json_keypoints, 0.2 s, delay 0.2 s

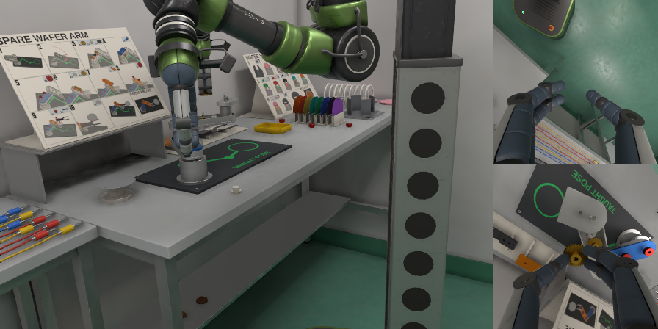R 467 -194 217, -1 -1 -100, -38 93 -1, 20, tips 0 -18 146, 12 19 147, -12 19 147. L 262 461 229, 0 -1 -100, -37 93 -1, 31, tips 0 25 145, 12 -24 146, -12 -24 146. Base. Camera -12 1098 403, 26 -92 -30, -97 -25 -6
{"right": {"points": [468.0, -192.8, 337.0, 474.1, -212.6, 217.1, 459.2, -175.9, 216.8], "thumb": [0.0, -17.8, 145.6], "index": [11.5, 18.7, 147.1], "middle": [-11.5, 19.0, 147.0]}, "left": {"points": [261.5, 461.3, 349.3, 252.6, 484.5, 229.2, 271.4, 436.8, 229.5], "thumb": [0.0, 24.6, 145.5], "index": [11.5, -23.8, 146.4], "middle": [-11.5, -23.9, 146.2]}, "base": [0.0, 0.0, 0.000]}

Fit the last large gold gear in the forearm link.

{"right": {"points": [496.7, -126.9, 305.0, 502.9, -137.8, 185.0, 488.8, -117.3, 185.0], "thumb": [0.0, 0.0, 137.8], "index": [11.5, 2.7, 141.1], "middle": [-11.5, 5.0, 141.1]}, "left": {"points": [261.3, 461.6, 349.3, 252.6, 484.5, 229.1, 271.2, 437.0, 229.5], "thumb": [0.0, 24.8, 145.5], "index": [11.5, -24.2, 146.3], "middle": [-11.5, -24.6, 146.1]}, "base": [0.0, 0.1, 0.000]}
